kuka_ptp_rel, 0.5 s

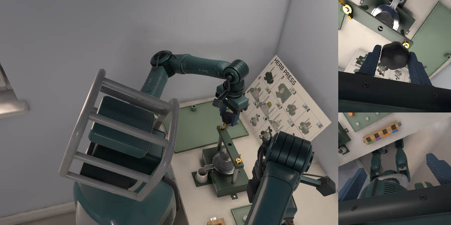R joints 157 31 -112 94 -34 103 -122, 327 -132 512, 0 0 -100, 0 -100 0, 110. L joints 95 74 -72 117 -79 109 75, 368 338 293, 1 0 -100, -51 86 -1, 48. Torso joints 408. Base. Camera 121 -436 1151, 3 69 -73, 100 -6 -1

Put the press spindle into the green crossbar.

L: PTP_REL {A1 -0.18, A2 -6.20, A3 -0.31, A4 0.25, A5 0.23, A6 -0.89, A7 15.61}
L: GRIP(35.8)
